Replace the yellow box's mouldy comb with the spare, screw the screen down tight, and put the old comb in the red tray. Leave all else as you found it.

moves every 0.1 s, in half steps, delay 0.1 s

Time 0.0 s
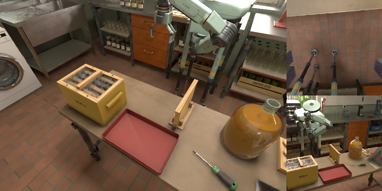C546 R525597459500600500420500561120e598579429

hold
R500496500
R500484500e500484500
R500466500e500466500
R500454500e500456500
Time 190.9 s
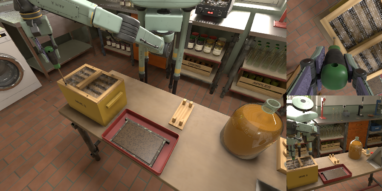C546 R399582388500600500594500533031e480559396

R502506498502616500500
R502504498502616500500
R502504498500614500500
R502506498500616500500
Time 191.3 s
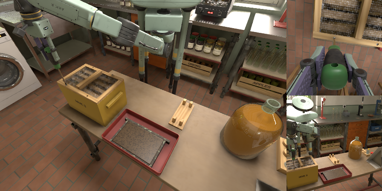C546 R399582388500600500587500450031e480562394

R500504496500616500500e500504498
R500504496500616498500
R500504498500616500500e502500500
R500506498500614500500
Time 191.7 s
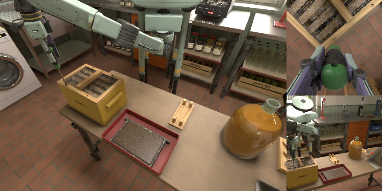C546 R399582388500600500518500402031e479563393

R500504496500614500500e500500498
R498504496500616498500
R498504498500612500500e500500500
R498506498500614500500
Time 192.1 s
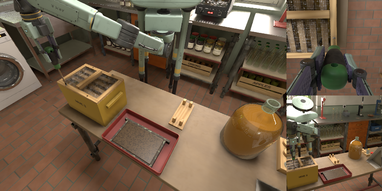C546 R399583388500600500436500423031e479563393

R498504498500614500500e500500500
R498504498500614500500
R498504500500616500500e500500500
R496504500500614500500
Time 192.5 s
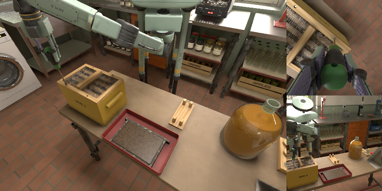C546 R399583387500600500400500498031e479563393

R496504500500612500500e498500502
R498504500500616500500
R498504502500616500500e502500500
R498504502500608500500
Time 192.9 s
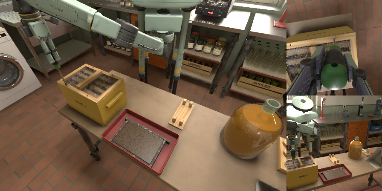C546 R399583388500600500433500574031e478563394

R500504500500566500500
hold
hold
hold
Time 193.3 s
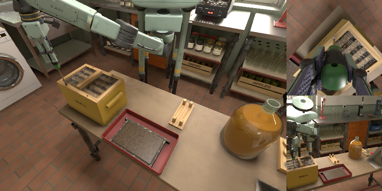C546 R398583388500600500478500598031e478563394

R500496500500498500500e502490506
R500490500500486500500e503484512
R500490500500450500500e503484510
R502496498500414500500
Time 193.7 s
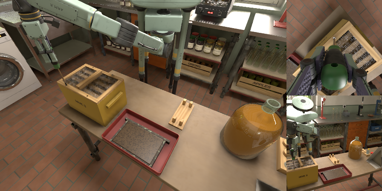C546 R398582388500600500474500596031e479562395

R502498498500398500500
R502500498500388500500
R502500500500386500500
R502498500500388500500
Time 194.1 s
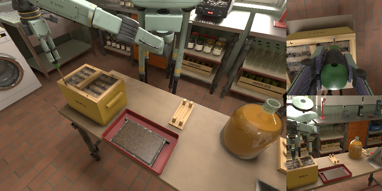C546 R399581387500600500422500562031e480559396

R502498500500388500500e500500500
R500500500500388500500
R502502500500386500500e500502498
R502498502500386500500
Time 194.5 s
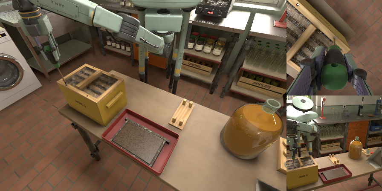C546 R399581387500600500402500481031e481558396

R502498502500388500500e502502498
R500500502500388500500
R500502502500386500500e500502498
R500500502500386500500
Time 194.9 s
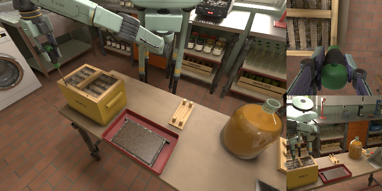C546 R399581388500600500459500409031e481558396

R500500502500386500500e500502498
R500498502500386500500
R500500500500384500500e500502500
R500500500500388500500
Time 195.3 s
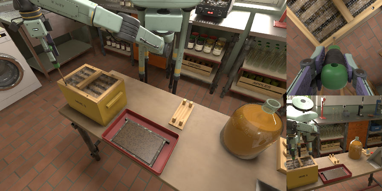C546 R399581388500600500544500410031e481558396

R498500502500390500500e498502500
R498498502500388500500
R498500500500384500500e498502500
R498500500500388500500
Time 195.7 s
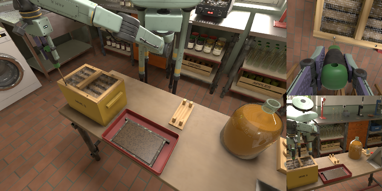C546 R399581388500600500597500475031e481558396

R498500500500386500500e498502500
R498500500500394500500
R500506500500434500500
R500512500500484500500
